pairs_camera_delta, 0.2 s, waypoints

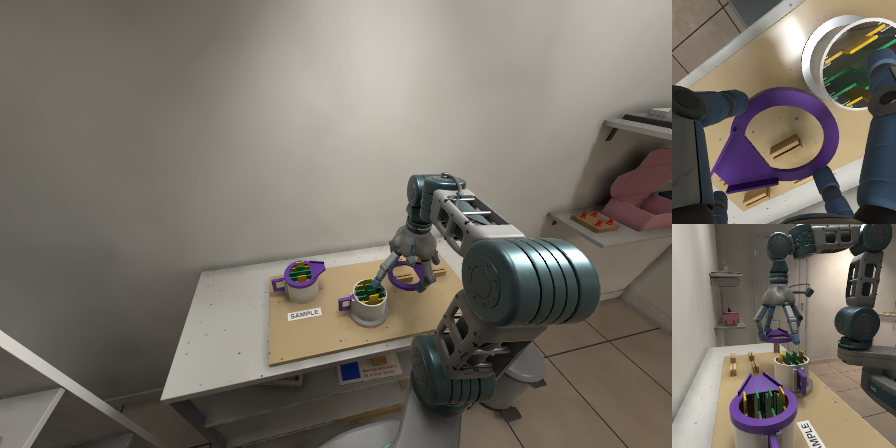R 201 137 683, 0 81 59, -41 -54 74, 95, tips 0 -57 156, 103 0 153, 0 58 157, -106 0 152. Camera 1522, 0 -81 -58

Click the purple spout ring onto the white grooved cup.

position x=-49 y=+0 z=-15 rotation rx=-0.5 ry=-1.5 rz=-0.5 grip=-15 thumb thumb_x=+0 thumb_y=+45 thumb_z=-16 index index_x=-5 index_y=+0 index_z=+3 middle middle_x=+0 middle_y=-67 middle_z=-34 ring ring_x=+4 ring_y=+0 ring_z=+2
